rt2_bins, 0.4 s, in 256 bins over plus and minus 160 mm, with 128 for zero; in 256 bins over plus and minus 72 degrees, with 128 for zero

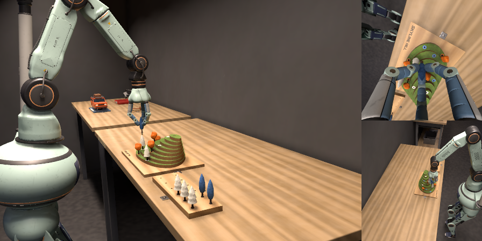R 371 44 134, 0 -1 -100, 100 -7 0, 13, tips 0 -14 146, 13 7 146, -12 7 146. Base. Camera 0 -1280 397, 38 91 -19, 92 -39 -4

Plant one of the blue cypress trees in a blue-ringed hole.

0 127 143 89 128 128 128 255 128 128 128 128 128 128 128 128 128 128 128 128
